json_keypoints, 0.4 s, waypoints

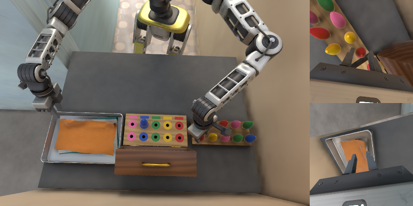R 660 -216 889, 31 10 -95, -89 -31 -32, 28. L 535 379 869, 14 28 -95, 89 -46 0, 41. Base. Camera 730 227 1561, -35 -11 -93, -35 94 2
{"right": {"points": [623.4, -227.9, 1002.5, 681.9, -208.1, 896.8, 638.7, -223.3, 881.1]}, "left": {"points": [518.0, 345.5, 983.0, 562.1, 364.6, 868.8, 507.5, 392.9, 869.0]}, "base": [0.0, 0.0, 0.000]}

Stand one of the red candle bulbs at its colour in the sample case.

{"right": {"points": [623.3, -228.1, 1002.7, 681.8, -208.2, 897.1, 638.6, -223.4, 881.3]}, "left": {"points": [518.0, 345.8, 962.0, 562.2, 364.9, 847.9, 507.6, 393.1, 848.0]}}
